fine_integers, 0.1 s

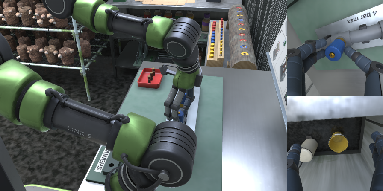R 625 -271 88, 0 0 -100, 100 0 0, 126, tips 0 -75 146, 12 74 147, -12 74 147. L 678 56 115, -15 -28 -95, 44 84 -31, 33, tips 0 26 145, 12 -24 147, -12 -24 147. Base. Camera 728 -550 617, -20 79 -58, 98 21 -4
62470,-27090,8768,-22200,-22199,25,12610,0,-7486,14559,1152,7364,14674,-1151,7364,14674,67785,5553,11539,-7252,-29389,4733,3254,0,2587,14496,1151,-2395,14659,-1151,-2359,14651,0,0,0

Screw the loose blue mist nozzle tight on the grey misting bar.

62466,-27108,8757,-22208,-22207,25,12610,0,-7483,14560,1152,7360,14675,-1151,7360,14675,67693,5571,11518,2805,-31149,5014,3487,0,2630,14524,1151,-2608,14659,-1152,-2588,14653,16,-8,-3
